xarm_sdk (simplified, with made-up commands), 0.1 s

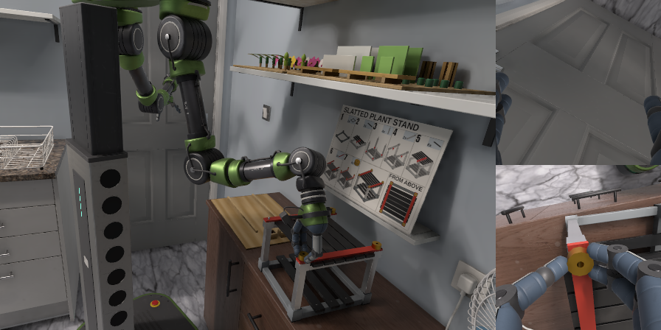R 161 -683 1012, 4 8 -100, 40 91 9, 17, tips 0 -17 144, 12 17 146, -12 16 146. L 532 685 1111, 33 34 -88, -94 6 -33, 126, tips 0 75 145, 12 -74 147, -12 -74 147. Base. Camera -440 -1066 1471, 66 68 -32, 73 -67 8
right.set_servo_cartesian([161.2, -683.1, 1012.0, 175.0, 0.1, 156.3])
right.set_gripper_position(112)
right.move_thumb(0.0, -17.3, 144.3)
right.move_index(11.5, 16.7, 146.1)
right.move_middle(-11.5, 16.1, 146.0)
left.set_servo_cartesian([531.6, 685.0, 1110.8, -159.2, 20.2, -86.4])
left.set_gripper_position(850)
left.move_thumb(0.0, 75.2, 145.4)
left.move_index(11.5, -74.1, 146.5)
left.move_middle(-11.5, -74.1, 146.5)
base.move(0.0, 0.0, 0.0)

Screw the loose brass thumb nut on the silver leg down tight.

right.set_servo_cartesian([160.0, -683.0, 1012.7, 175.3, 0.0, 119.7])
right.set_gripper_position(11)
right.move_thumb(0.0, -10.9, 142.3)
right.move_index(11.5, 11.3, 144.1)
right.move_middle(-11.5, 9.8, 144.1)
left.set_servo_cartesian([531.3, 685.1, 1111.0, -159.2, 20.2, -86.4])
base.move(-0.1, 0.0, 0.0)
